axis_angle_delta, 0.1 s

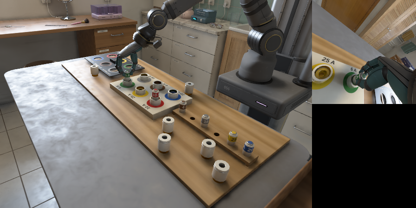R 542 -244 83, 0 -1 -100, 89 -45 0, 14, tips 14 27 104, 20 53 105, 5 54 105. Base. Camera 938 408 408, -55 -66 -52, -78 62 4

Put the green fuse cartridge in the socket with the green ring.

position: -0.1 0.0 -1.1; rotation: 0.43 0.90 0.00 0.2; gripper: 0.0; thumb: 0.2 2.1 -0.8; index: -0.2 -1.1 -0.4; middle: 0.0 -1.0 -0.4
base: 0.0 0.0 0.0
